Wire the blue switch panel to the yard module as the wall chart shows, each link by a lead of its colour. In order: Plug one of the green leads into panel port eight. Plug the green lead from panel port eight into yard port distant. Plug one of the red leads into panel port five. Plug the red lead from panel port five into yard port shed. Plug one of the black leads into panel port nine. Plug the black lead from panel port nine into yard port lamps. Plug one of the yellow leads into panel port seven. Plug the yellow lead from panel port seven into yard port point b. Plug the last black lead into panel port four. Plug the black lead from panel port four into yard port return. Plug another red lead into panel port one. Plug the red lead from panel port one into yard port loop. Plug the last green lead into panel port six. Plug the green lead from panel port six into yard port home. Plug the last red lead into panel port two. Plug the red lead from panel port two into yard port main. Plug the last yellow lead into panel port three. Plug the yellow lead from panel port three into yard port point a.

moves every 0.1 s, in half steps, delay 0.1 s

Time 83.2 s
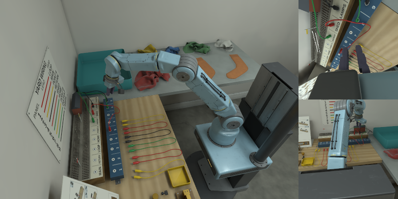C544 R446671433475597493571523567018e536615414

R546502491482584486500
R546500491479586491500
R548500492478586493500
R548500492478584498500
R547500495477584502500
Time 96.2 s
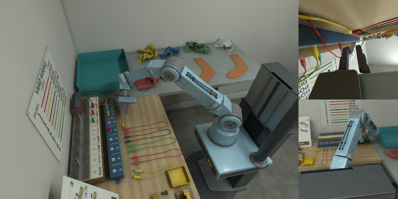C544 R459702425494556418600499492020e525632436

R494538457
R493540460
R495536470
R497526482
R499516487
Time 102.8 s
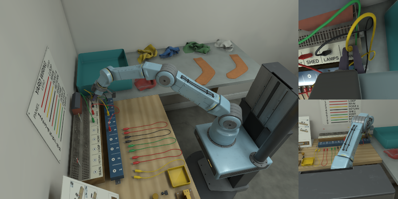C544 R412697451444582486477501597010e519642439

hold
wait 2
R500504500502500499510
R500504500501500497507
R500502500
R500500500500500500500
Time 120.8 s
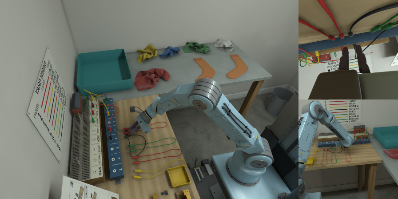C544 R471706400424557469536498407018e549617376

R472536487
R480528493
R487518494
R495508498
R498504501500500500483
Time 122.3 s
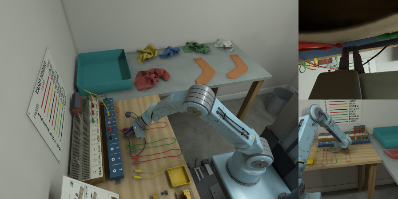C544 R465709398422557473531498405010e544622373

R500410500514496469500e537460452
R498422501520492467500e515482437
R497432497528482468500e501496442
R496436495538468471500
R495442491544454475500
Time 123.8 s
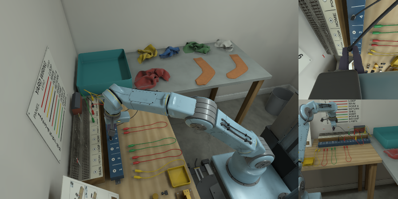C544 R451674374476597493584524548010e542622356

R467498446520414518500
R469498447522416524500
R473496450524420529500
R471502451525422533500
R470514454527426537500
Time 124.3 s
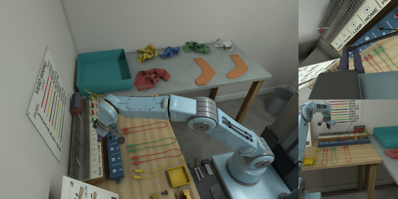C544 R443674360460591490519519596010e544621356

R471536457529436536500
R475566467525450531500
R482578481515468522500
R489564493506486511500
R497538497
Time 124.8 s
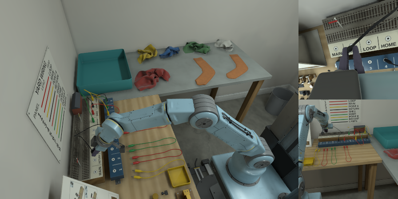C544 R437689353444582486477501597010e543622358

R500516500
hold
R501500502
hold
R500502500
R500506500498500501500
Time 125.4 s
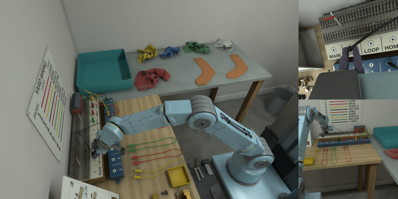C544 R437691353444582486478501597010e542622358

R500508500
R501510502497500499500
R500510500
R500512500
R500512500
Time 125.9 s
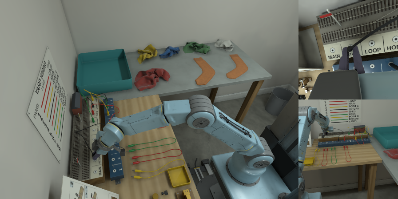C544 R437693353445582485477503597010e541623360

R500510500
R500510500
R500512500
R500512500
R500514500
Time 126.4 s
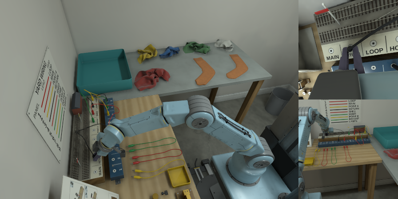C544 R437696353444582485477503597010e541624360

R500516500500500500500
R500516500
R500518500
R500522500
R500526500
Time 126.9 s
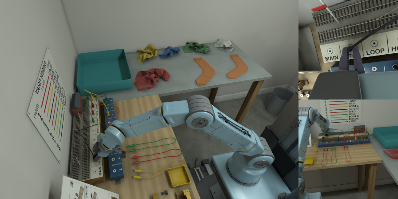C544 R437698353443581485477502597010e540624360

R500524500
R500526500
R500532500
R500534500
R498502501499500498500
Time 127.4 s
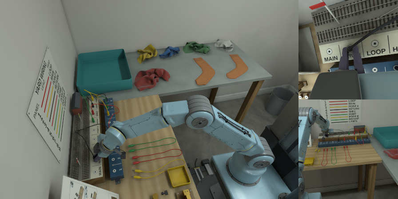C544 R437698353442580485477502597010e540624361

R498502501500500496500
hold
hold
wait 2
R500502500499500498510
R500502500499500498507
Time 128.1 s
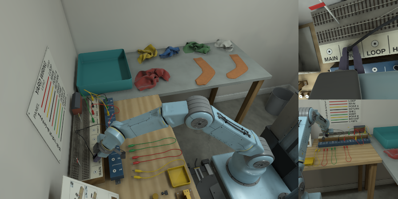C544 R437698353443581485477502597010e540624360

hold
hold
hold
R501500502
R503498501
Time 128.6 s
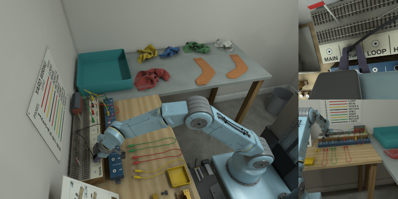C544 R437698353444581485477503597018e540625360

R509488501
R516474503
R526454507
R532434516
R531414527
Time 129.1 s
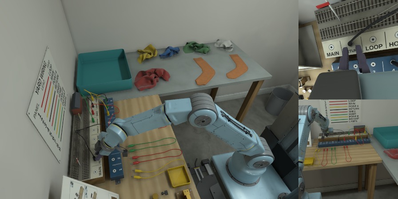C544 R440693353444581485477503597018e544620361

R528412534496506495500
R532428546488524481500
R538452554480544469500
R533476554474560465500
R529492549473568463500
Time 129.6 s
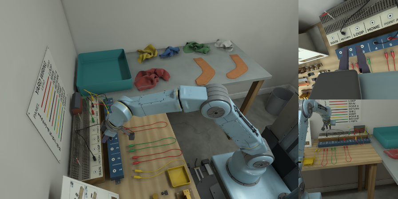C544 R450672366454588488502515599018e553612361

R527500543476572464500
R525502544476576466500
R527502548479580472500
R527504550481582477500
R529500549481582484500
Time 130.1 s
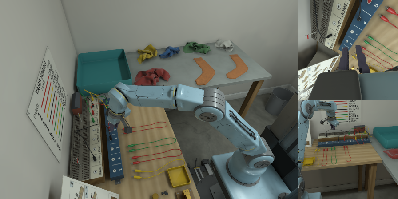C544 R457672377473596491565524572018e549615360

R530500551481586488500
R530500551480584493500
R531500553479584495500
R531500554477584500500
R531500553474582504500
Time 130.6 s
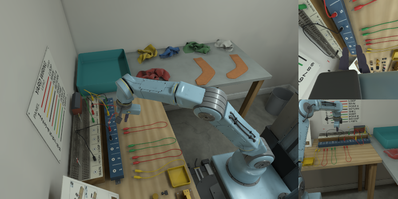C544 R466672392477597492597522492018e551613361

R532502550469580509500
R528508547465576515500
R527516543462572519500
R525530538458566520500e517486511
R517544528455558523500
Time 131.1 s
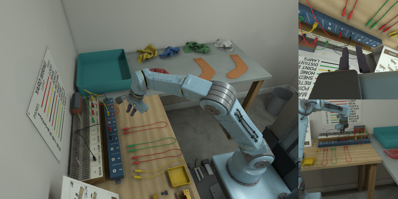C544 R474674405457589484562516423018e557608364

R508556516459546526500
R503564507465530531500
R500570500472514534500
R497582499480506533500
R496584500489502528500
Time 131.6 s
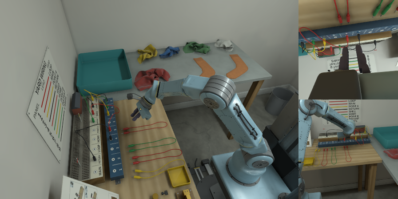C544 R475691408430566474534499406018e555611374

R495566498496500517500
R497540499
R499518498
hold
hold
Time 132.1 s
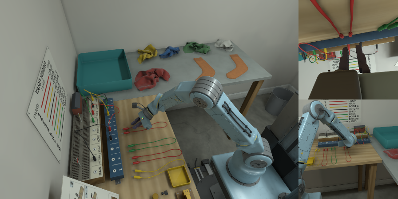C544 R474704408423558472533499406018e550616378

R485508495498508501500
R470520488497516503500
R459534483499518503500
R461538487498514501500
R469532491498508501500
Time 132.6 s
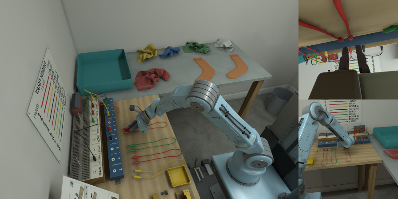C544 R468709405420557480523498403018e544621374

R483522496
R493510498
R497504499500500500483
hold
hold
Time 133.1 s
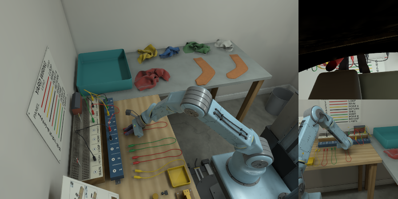C544 R464713404420556481521498402016e542624373

hold
hold
hold
R502496499
R502484493
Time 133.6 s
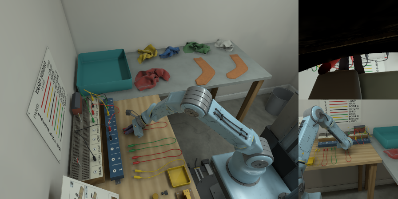C544 R464713404420556481521498402010e542624373

R503470484501500497500
R505456468504500483500
R506448455508498469500e539456445
R505454451516496464500e528468434
R500470455524490461500e509488422
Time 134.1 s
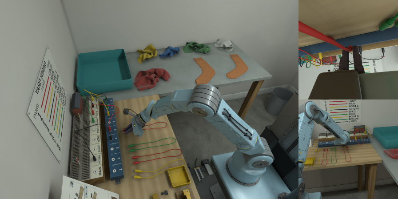C544 R466703396429569483522499403010e549615362

R499482458535478463500e496506422
R498488456544464464500e492514428
R501492457545450466500e488518440
R498496456542440465500e487520456
R499498453539430468500e492514473
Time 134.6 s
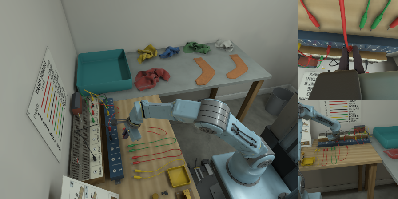C544 R466699385460591495555520419010e547618345

R500496449535424474500e497508482
R502494448534418483500
R500496444533414490500
R500494444529414493500
R500494444531416497500
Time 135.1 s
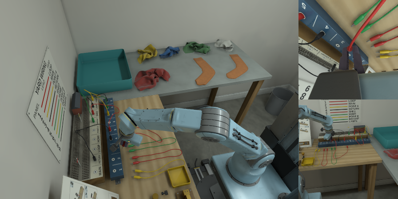C544 R466698370476597504596525487010e549617341

R498496445536418504500
R497494448540422510500
R494496451545426511500
R492496450550430509500
R482498441550442509500
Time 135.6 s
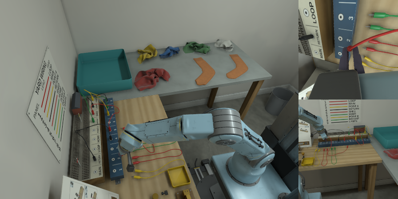C544 R465696357463591518575518563010e556614332

R474498433546454508500
R473506446528474506500
R477514468511490502500
R486510490
R494504496
